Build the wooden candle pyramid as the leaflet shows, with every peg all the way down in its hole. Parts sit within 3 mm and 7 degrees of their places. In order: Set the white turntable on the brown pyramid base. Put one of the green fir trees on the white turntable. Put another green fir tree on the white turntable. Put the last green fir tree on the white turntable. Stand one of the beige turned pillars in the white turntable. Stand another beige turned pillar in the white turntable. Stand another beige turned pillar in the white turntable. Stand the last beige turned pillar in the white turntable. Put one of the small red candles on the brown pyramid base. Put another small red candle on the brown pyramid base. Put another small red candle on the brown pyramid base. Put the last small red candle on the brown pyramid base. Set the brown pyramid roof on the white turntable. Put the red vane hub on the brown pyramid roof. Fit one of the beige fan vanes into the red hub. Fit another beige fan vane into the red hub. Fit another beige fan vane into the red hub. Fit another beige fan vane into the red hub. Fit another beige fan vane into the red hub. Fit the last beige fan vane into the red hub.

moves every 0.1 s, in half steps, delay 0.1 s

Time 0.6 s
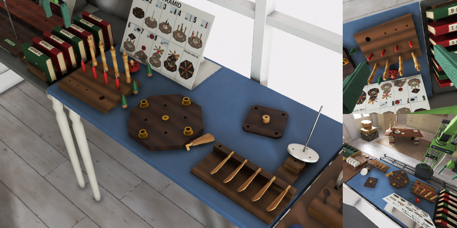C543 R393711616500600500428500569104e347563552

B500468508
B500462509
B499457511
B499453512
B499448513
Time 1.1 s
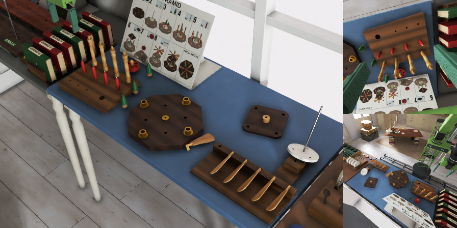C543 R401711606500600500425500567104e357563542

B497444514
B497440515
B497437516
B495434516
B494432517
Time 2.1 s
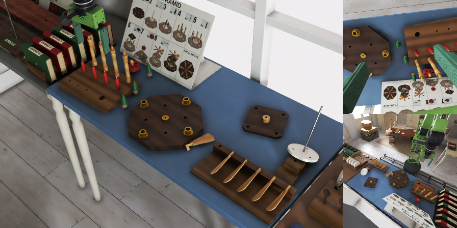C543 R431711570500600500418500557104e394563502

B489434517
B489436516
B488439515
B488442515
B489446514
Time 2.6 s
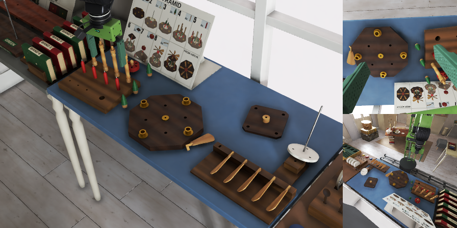C543 R444711551500600500415500552104e412563481

B489450513
B489455511
B490460510
B491466509
B492471508
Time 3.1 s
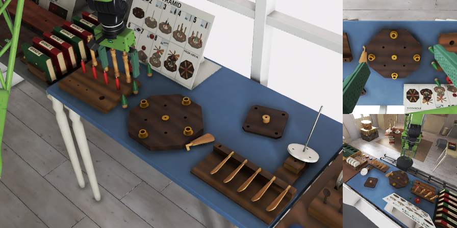C543 R454711537500600500412500548104e426563465

B494477506
B496483504
B497490502
B498496501
hold
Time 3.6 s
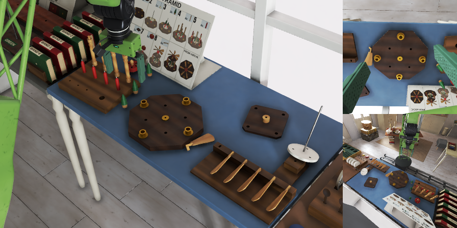C543 R458711531500600500412500547104e432563458

hold
hold
hold
R500502500
R500510500e500510500
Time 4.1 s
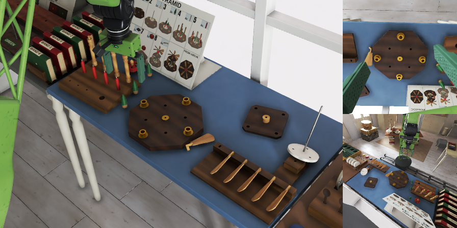C543 R458711531500600500412500547104e432563457

R500520500e500520500
R500532500e500532500
R500540500e500540500
R500550500e501546503
R500550500e502546505
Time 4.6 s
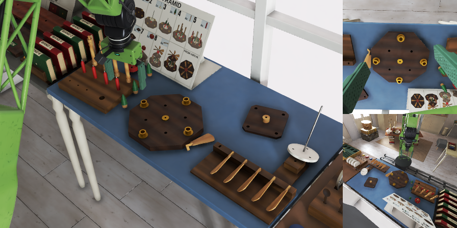C543 R458720531500600500412500547104e432569458

R500546500e501542503
R500540500e500540500
R500540500e500542500
R500542500e500542500
R500540500e500542500
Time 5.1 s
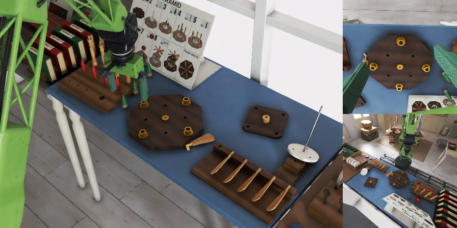C543 R458732531500600500412500547104e432581458

R500540500e500540500
R500540500e500540500
R500542500e500540500
R500538500e499540497
R500540500e498542499
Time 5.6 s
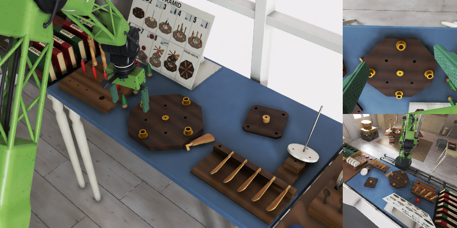C543 R458743531500600500412500547104e433592459

R500542500e500542500
R500544500e500542500
R500542500e500542500
R500542500e500542500
R500540500e500540500
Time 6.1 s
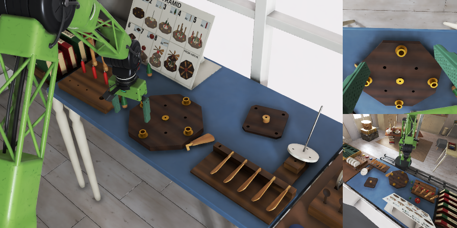C543 R458754531500600500412500547104e433604458

R500536500e499538497
R500528500e497534492
R500516500e496522494
hold
hold
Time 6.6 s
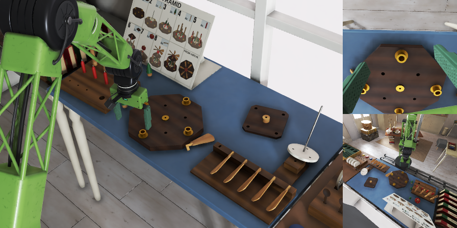C543 R458761531500600500412500547104e432613457

hold
hold
hold
R521498499499492502460
R548494498497482505460
R581492496497470510460
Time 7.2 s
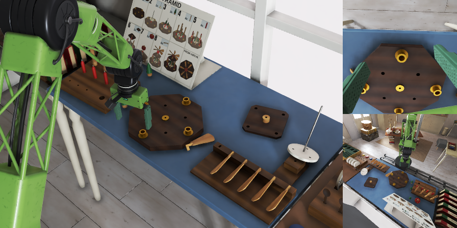C543 R459761531500600500411500545104e433613457

R601490496497460510460
R615488496495456511460
R615486496493456510460
R615486494493456510469
R615486494491454509500
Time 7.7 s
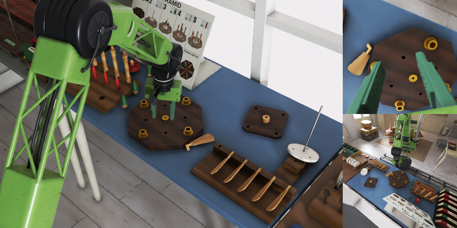C543 R486758530491599494401492511041e450619457

R617488495489454508500
R618488493490456506500
R619486492490456506500
R621488492488456505500
R620488494489456503500
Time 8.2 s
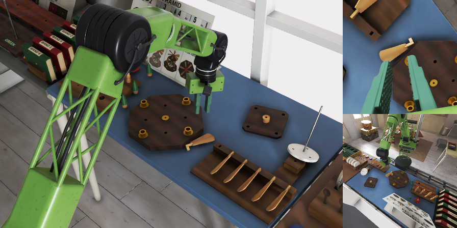C543 R518753528488597481406483471025e469631459

R620486494487454503500
R621486492488454501500
R622488495487456500500
R623486493487456498500
R623488496487454498500
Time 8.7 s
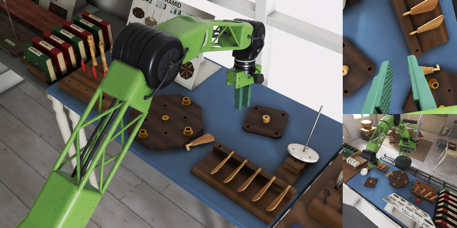C543 R550749526496594467426475438025e485647463

R624486494487454498500
R625486497487454495500
R626488500488454494500
R624484499488456494500
R611488499490460493500
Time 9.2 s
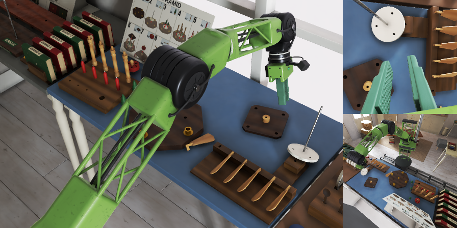C543 R584745524513590458457467416025e499666467

R592490500492466494500
R567490501495476493500
R546498503496484494500
R521496502497490496500
R508498502
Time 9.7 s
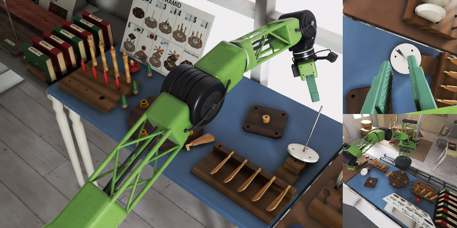C543 R606743523528587458479463410025e507680468

hold
hold
hold
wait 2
R499500502
hold
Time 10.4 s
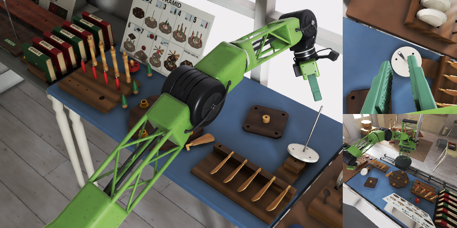C543 R607742524529586458481462409025e508680468

hold
hold
R499514493502500496500
R498528486501500494500
R506536480
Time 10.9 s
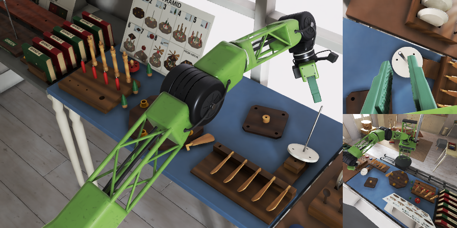C543 R607745523530586458480463409025e507679468

R515544480501500498500
R515540480
R510526485
R506518492
R505512494
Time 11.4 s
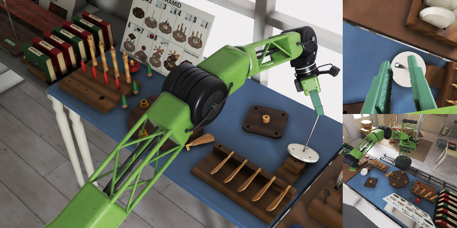C543 R609754518532585459480463409025e508677465

R502504496
hold
R500502500500500500476
R500500500
hold
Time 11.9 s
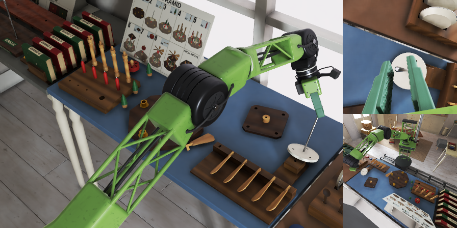C543 R610755518532585459480464409017e509677465

hold
hold
hold
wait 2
R500478500
R495454502
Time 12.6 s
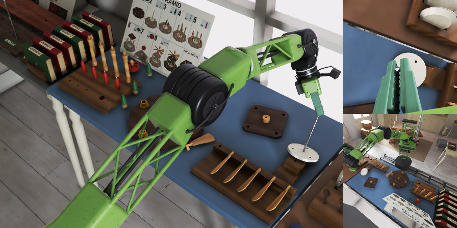C543 R610755518532585459480464409005e509677465

R473442509503494499500
R447450520504488497500
R418460528507482495500
R399476536507476495500
R389484537509474496500
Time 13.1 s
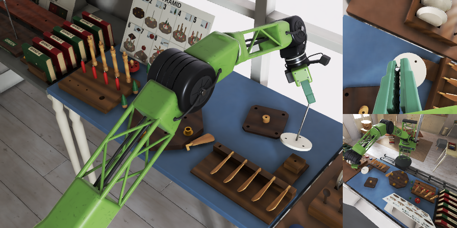C543 R599743522537586464486467407005e499661463

R388488539511476497500
R389488537511476497500
R388488539509474496500
R386492538511476497500
R386494538510476498500
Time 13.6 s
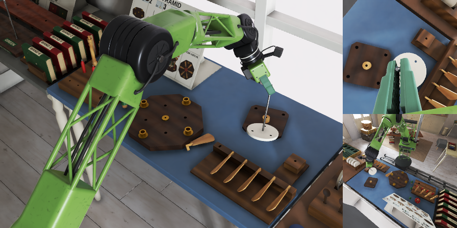C543 R570740532548586482508475403005e476636460

R388494539510476498500
R387496541510474498500
R386494538512474499500
R386494538512474499500
R386496538510476498500
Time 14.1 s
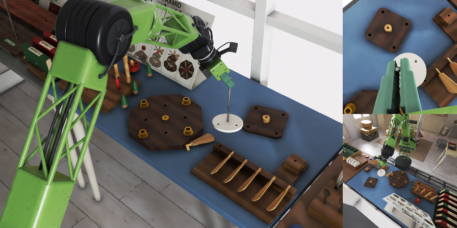C543 R539738543553585503530485406005e456622457

R383496539510476498500
R383496539512474499500
R385496540511474501500
R386496538511476501500
R391498536511476501500
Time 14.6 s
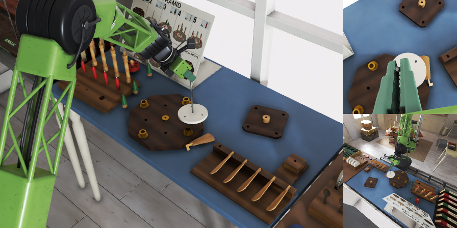C543 R508737554551583524551493414005e440613456

R408502529508480502500
R432514523506486501500
R460524513504492502500
R481526506502496501500
R497520501
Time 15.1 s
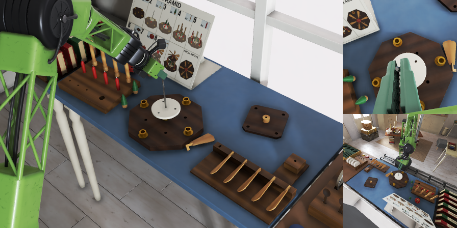C543 R486739561546581537563499423005e430611456

R500508500500498500500
hold
hold
R500506500
R501510498
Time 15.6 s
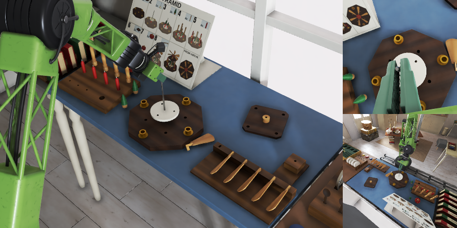C543 R486742561545581538564500423005e430612457

R501516498
R501516498
R500516500
R500516500
R500518500
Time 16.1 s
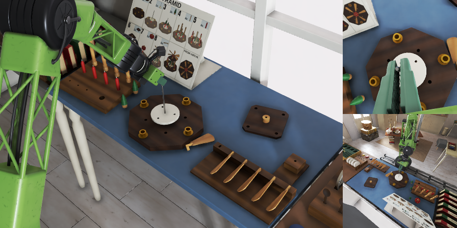C543 R486746561545581538564500423005e431614459

R500518500
hold
R500504500
R500502500502500501500
hold
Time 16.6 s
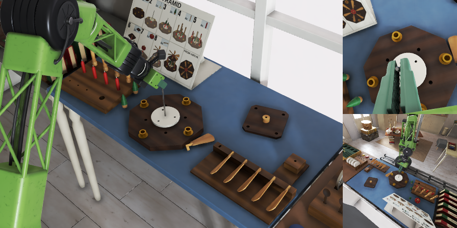C543 R486749561545581538564500423005e432615461

hold
R500502500500500500514
hold
hold
hold
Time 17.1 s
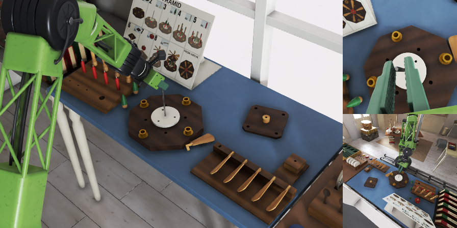C543 R486749561545581538564500423020e432615461

hold
hold
R494478495
R487458491500500500508
R480456492495504504500
R478472500491508509500
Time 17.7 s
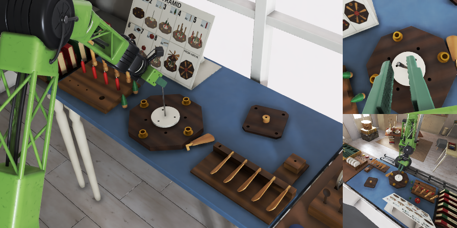C543 R484744560545581538564500423026e430613458

R475480505489510512500
R474478507491512513500
R469488511488516519500
R464498517485518524500
R461504523485520526500
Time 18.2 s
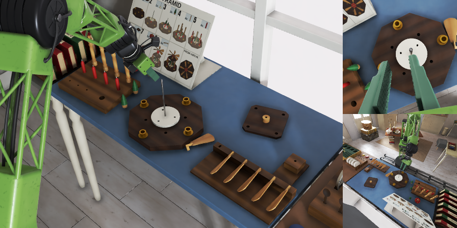C543 R477739562537590524554501416028e427611457

R458508525482524531500
R444514534479530541500
R431530543479534550500
R426554547482536553500
R430576545484536553500
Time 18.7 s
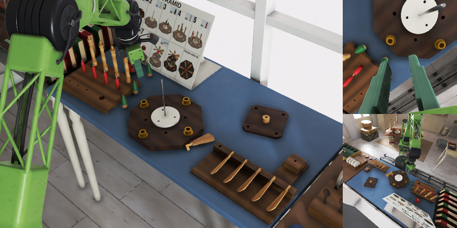C543 R462743571505600502530501405028e429623470

R438594542489532548500
R447600538494528542500
R461594532497522532500
R471580521499518524500
R482556513501512516500
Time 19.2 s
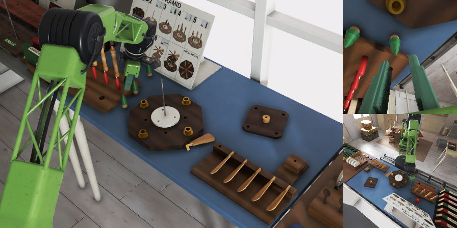C543 R447767581468595498505500400028e437645487

R489534508500506509500
R495516504
hold
hold
hold
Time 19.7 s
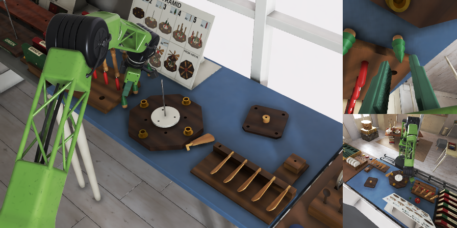C543 R445773583463593499501500400028e439651491

hold
hold
R501500498
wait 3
R494516499
R488534501500502500500
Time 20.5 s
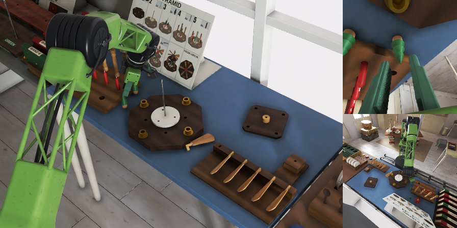C543 R445773582463593499501500400028e439651491

R486540502
R487532500
R489522499
R493514501
R497506501
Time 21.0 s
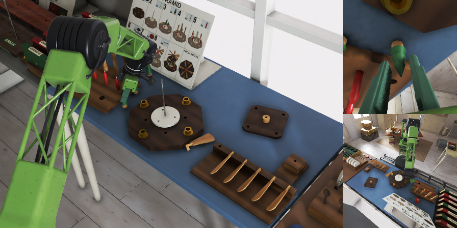C543 R442782582463593500501500400028e438654494

hold
R500500500502500501472
hold
hold
hold
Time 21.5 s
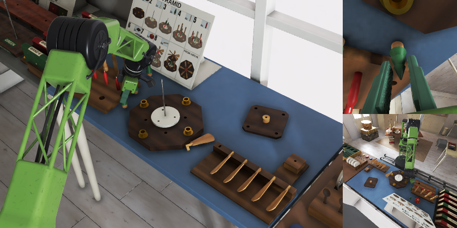C543 R442782582462593500501501400019e438654494

hold
hold
hold
hold
R503478499
R506452496
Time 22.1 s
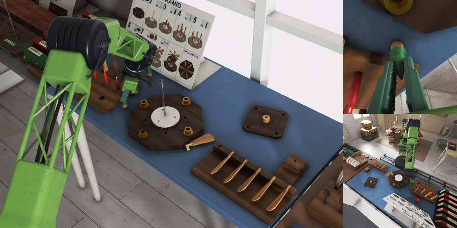C543 R442782582462593500501500400014e438654494

R529432488
R557434480497500501500
R589452480
R607474488
R615492494500498500500
